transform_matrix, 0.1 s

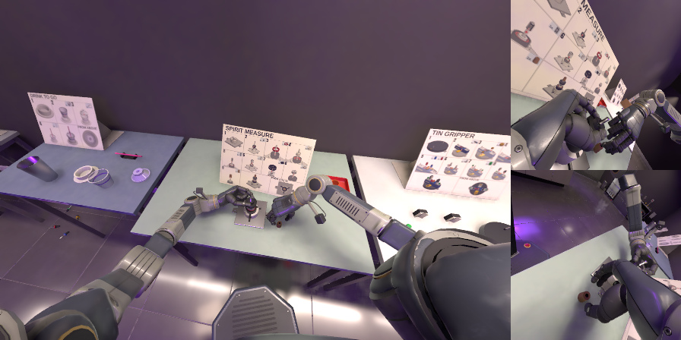R 386 -159 59, 0 0 -100, -2 100 0, 40, tips 15 19 124, 24 74 125, 6 75 126, -10 41 66, -21 39 60. L 468 -46 109, -55 -83 0, -83 55 -1, 12, tips 17 -26 124, 16 -61 123, 7 -45 62, -10 -43 56, -22 -42 51. Base. Head -9 50. Camera 110 -13 730, 64 -10 -76, -15 -99 0
right matrix: -1.000 -0.016 0.002 0.386 -0.016 1.000 0.001 -0.159 -0.002 0.001 -1.000 0.059; gripper: 0.040; thumb: 0.015 0.019 0.124; index: 0.024 0.074 0.125; middle: 0.006 0.075 0.126; ring: -0.010 0.041 0.066; little: -0.021 0.039 0.060
left matrix: -0.004 -0.835 -0.551 0.468 0.003 0.551 -0.835 -0.046 1.000 -0.005 0.000 0.109; gripper: 0.012; thumb: 0.017 -0.026 0.124; index: 0.016 -0.061 0.123; middle: 0.007 -0.045 0.062; ring: -0.010 -0.043 0.056; little: -0.022 -0.042 0.051
base: 0.000 0.000 0.000
head: -0.151 0.868

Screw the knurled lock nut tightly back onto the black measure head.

right index: 0.023 0.074 0.125; ring: -0.010 0.040 0.065
left matrix: -0.003 -0.822 -0.569 0.465 0.000 0.569 -0.822 -0.046 1.000 -0.002 -0.001 0.108; gripper: 0.000; thumb: 0.021 -0.070 0.101; index: 0.024 -0.021 0.100; ring: -0.010 -0.044 0.055; little: -0.021 -0.041 0.051
head: -0.153 0.868
